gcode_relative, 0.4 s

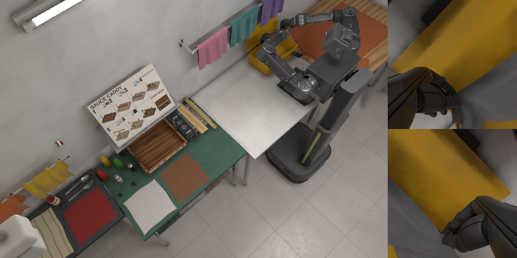R 599 -257 229, 17 0 -99, 99 0 17, 0, tips 12 32 105, 18 42 105, 3 40 106, -11 38 102, -24 40 92. L 599 -80 229, 17 0 -99, -99 0 -17, 0, tips 15 -43 104, 17 -57 105, 3 -48 106, -11 -46 102, -24 -48 92. Base. Camera -372 1202 1821, 43 -24 -87, -64 -76 -10

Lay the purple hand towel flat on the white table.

T1 G91 G1 X24.9 Y0.3 Z-21.6
T2 G91 G1 X24.9 Y-0.5 Z-22.0
